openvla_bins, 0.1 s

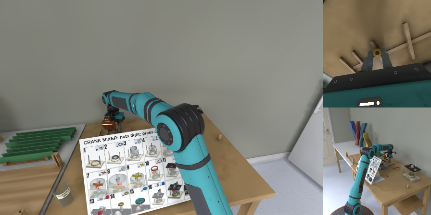R -292 143 953, 1 88 47, 99 5 -12, 24. Base. Camera 1393, -1 -88 -47

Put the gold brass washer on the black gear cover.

128 120 124 128 128 128 0 128 128 128
